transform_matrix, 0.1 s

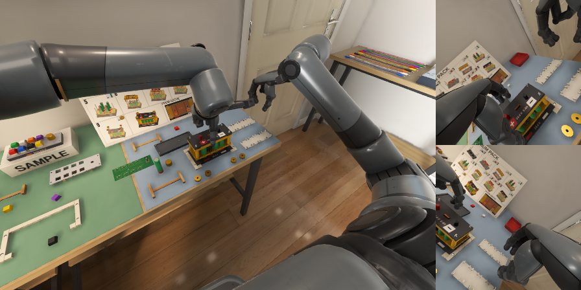R 555 -378 153, 1 2 -100, 97 23 1, 34, tips 17 22 124, 26 72 125, 6 72 124, -13 41 66. L 522 -170 126, 1 0 -100, -100 8 -1, 77, tips 17 0 124, 28 -93 125, 6 -93 124, -13 -40 66. Base. Camera 124 -32 504, 63 -27 -73, -39 -92 0
right matrix: -0.233 0.972 0.008 0.555 0.972 0.233 0.023 -0.378 0.021 0.013 -1.000 0.153; gripper: 0.034; thumb: 0.017 0.022 0.124; index: 0.026 0.072 0.125; middle: 0.006 0.072 0.124; ring: -0.013 0.041 0.066
left matrix: -0.076 -0.997 0.013 0.522 -0.997 0.076 0.004 -0.170 -0.005 -0.012 -1.000 0.126; gripper: 0.077; thumb: 0.017 0.000 0.124; index: 0.028 -0.093 0.125; middle: 0.006 -0.093 0.124; ring: -0.013 -0.040 0.066
base: 0.000 0.000 0.000

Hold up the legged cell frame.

right matrix: -0.166 0.986 0.017 0.564 0.986 0.165 0.019 -0.388 0.016 0.019 -1.000 0.156; thumb: 0.016 0.021 0.124; ring: -0.013 0.041 0.067
left matrix: 0.068 -0.998 0.015 0.538 -0.998 -0.068 0.005 -0.178 -0.004 -0.015 -1.000 0.125; ring: -0.013 -0.041 0.066
